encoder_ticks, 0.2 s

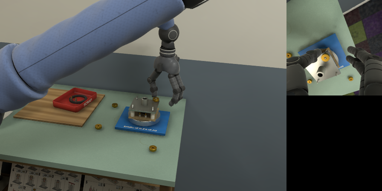R joints 15 122 -30 107 -68 26 -119, 444 -798 106, 0 0 -100, -78 -63 0, 75, tips 0 -50 177, 15 47 178, -15 48 178. Torso joints 494. Base. Camera -599 -509 620, 89 -17 -43, -17 -98 4
2213,3441,1705,3269,1277,2340,690,75,0,-50,177,15,47,178,-15,48,178,494,0,0,2048

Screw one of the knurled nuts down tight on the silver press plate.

2233,3440,1702,3298,1272,2331,711,74,0,-50,177,15,47,178,-15,48,178,495,0,0,2048
